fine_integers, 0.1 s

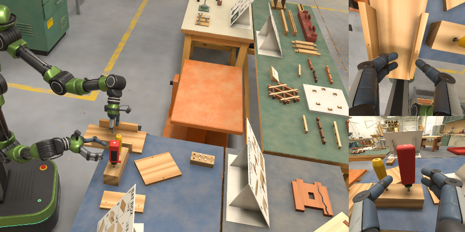R 543 -418 953, 95 -26 -15, -26 -96 4, 60, tips 0 -39 145, 12 38 147, -12 38 147. L 608 -224 912, 0 1 -100, -25 -97 -1, 36, tips 0 27 145, 12 -27 146, -12 -26 146. Base. Camera 554 -1557 2108, 20 74 -64, 98 -18 9
54325,-41761,95272,22241,-2554,19031,6022,0,-3918,14547,1152,3820,14684,-1151,3808,14658,60806,-22406,91189,-31030,3981,-49,3621,0,2683,14507,1151,-2656,14647,-1152,-2641,14646,0,0,0

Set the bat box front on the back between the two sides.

54291,-41821,95661,22240,-2552,19034,5963,0,-3911,14553,1152,3888,14677,-1151,3797,14665,60775,-22361,91589,-31031,3981,-36,3628,0,2689,14502,1151,-2646,14653,-1151,-2723,14651,-1,-2,-1
